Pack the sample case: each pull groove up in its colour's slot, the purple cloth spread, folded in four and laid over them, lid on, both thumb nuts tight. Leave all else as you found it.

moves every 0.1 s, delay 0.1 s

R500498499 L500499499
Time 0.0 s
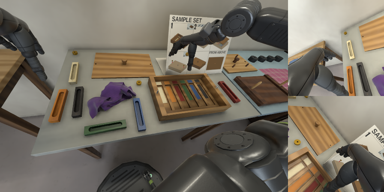C553 R551566354500600500446500584096t515488623i521606624m504606625r487607622l472604602e621514279 L437552310500600500555500416096t515512623i521394624m504394625r487393622l472396602e395523235 E467542

R500494498e504505502 L500494498e501507505
R500486497501500500500e509509505 L501485497501500500500e503514509
R500478497e511508508 L501477497e506516512
R501475498e509504510 L501476497e510514512
R500480499e506503512 L499482499e512515512
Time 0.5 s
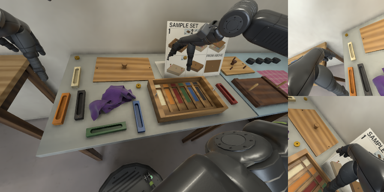C552 R549566356500600501445499584096t515488623i521606624m504606625r487607622l472604602e622522284 L435552312500600501555501416096t515512623i521394624m504394625r487393622l472396602e394532240 E467542

R499490501e503505511 L498492501499500500500e512521512
R498498501499500500500e501507508 L497500501e510521511
R498501500 Le505514507
L499499499
hold
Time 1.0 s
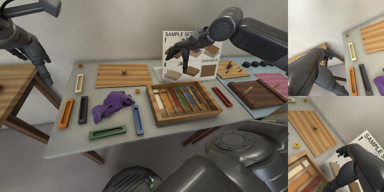C551 R546569360500600500445500584096t515488623i521606624m504606625r487607622l472604602e621531292 L432556316500600500555500417096t515512623i521394624m504394625r487393622l472396602e396547248 E467542

hold
E502500
E519501
E548501
E581502
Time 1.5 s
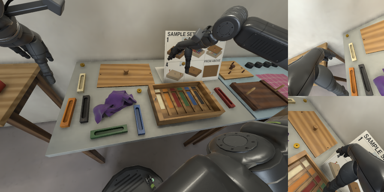C551 R551569359500600500448500585096t515488623i521606624m504606625r487607622l472604602e623531288 L435555318500600500552500415096t515512623i521394624m504394625r487393622l472396602e397547252 E469542

E603503
E608503
E589503
E556502
hold
